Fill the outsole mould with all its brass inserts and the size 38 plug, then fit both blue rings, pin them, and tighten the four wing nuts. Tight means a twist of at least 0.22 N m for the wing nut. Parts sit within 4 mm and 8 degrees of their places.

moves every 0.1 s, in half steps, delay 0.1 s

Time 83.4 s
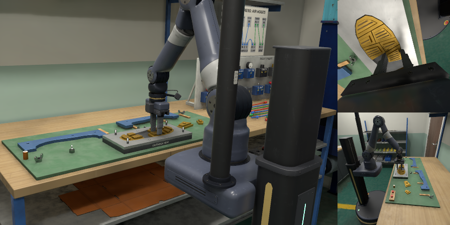C513 R490598575500600500554500416038e521471537

R527472535500468500500
R546486563500442500500
R562498583500420500500
R571500595500408500500
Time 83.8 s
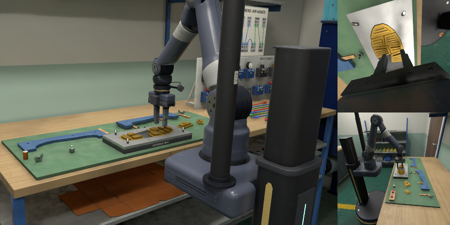C513 R496592583499600500573501432038e526469537

R576500601501402498500
R580500603501398498500
R582500607500394500500
R580500606500396500500
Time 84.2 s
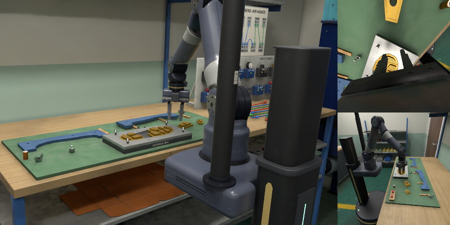C513 R512592605500600500600500497038e532473549

R580500606501396498500
R581500609503394499500
R579502605502398501500
R574504597501404498500
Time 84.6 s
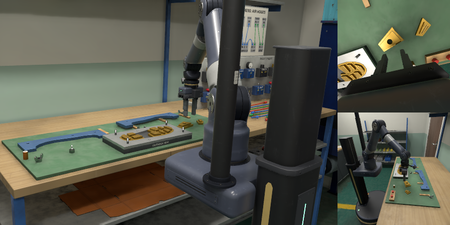C513 R529592628500600500574500568038e539481562

R558508578501420498500
R537512552501448498500
R521512526501472498500
R508504510503488499500
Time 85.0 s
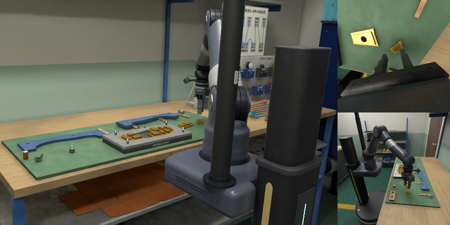C513 R542593645500600500525500597038e545491573

hold
R499498497
hold
R498506499500500500500
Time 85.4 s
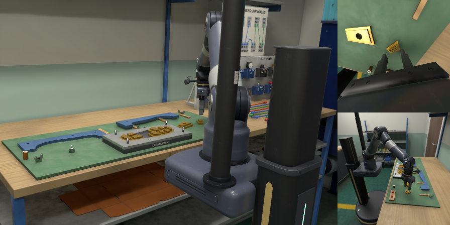C513 R543594646500600501519499598038e545492574

R498524499
R499538497
R499542497
R501534498
